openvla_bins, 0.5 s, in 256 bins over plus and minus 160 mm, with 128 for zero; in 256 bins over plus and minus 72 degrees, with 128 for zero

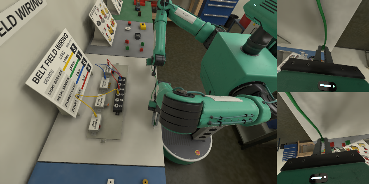R 101 -233 1066, -14 -13 98, -99 4 -14, 11. L 93 177 756, -19 97 16, 98 19 -3, 11. Base. Camera 1591, 7 -60 -79

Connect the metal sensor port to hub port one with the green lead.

108 128 78 106 133 149 0 117 103 106 150 110 117 0 128 128 128
